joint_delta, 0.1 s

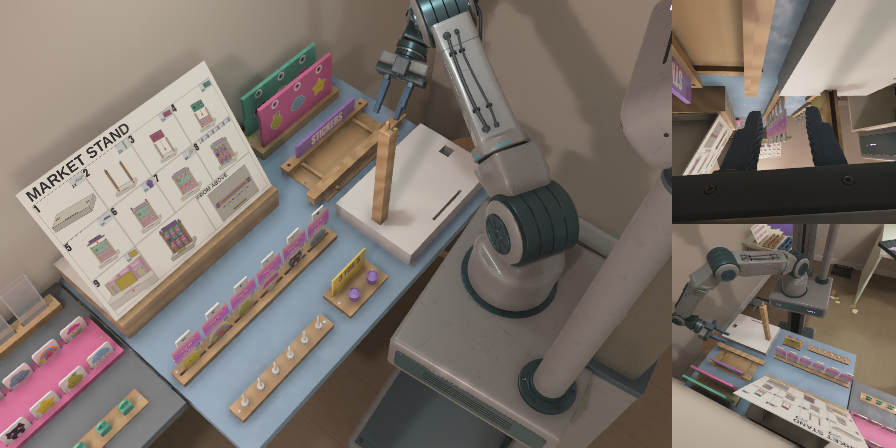R joints 34 66 -21 73 43 97 13, 467 -274 122, -10 80 -60, -99 -13 -1, 36. Torso joints 578. Base. Camera -18 664 1218, 31 -47 -83, -83 -56 1

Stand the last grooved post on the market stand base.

R538538505459554497553500 B500500500
